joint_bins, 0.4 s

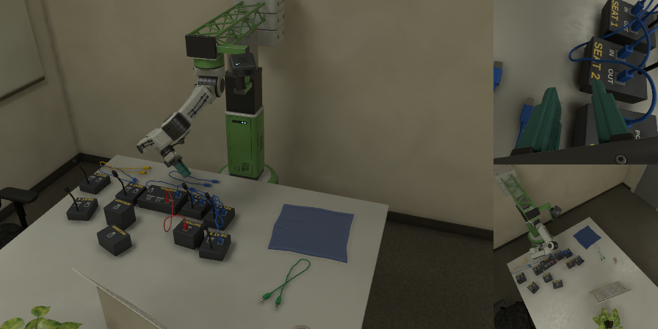R joints -5 87 130 120 -80 -103 -53, 561 -50 124, 16 73 -67, 88 21 43, 34. Torso joints 440. Base. Camera 2242 921 1314, -80 -31 -51, -35 94 -3

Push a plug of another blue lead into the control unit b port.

156 112 138 107 134 129 207 92 128 128 128 128
